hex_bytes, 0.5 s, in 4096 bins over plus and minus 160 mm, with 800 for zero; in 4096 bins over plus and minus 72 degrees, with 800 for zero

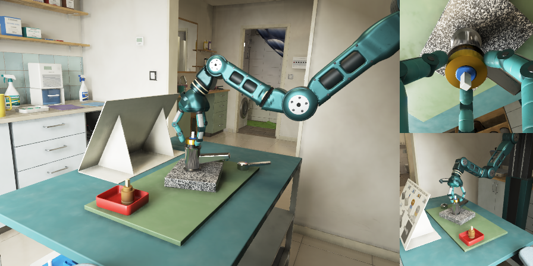R -14 224 888, 0 100 1, 100 0 -10, 50, tips 0 -34 152, 28 16 153, -29 17 152. Camera 371, 1 22 97, 100 -4 0

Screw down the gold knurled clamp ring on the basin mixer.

7FE7FE8007FF8011899FF8007EE80080D8097FB7EC80B801
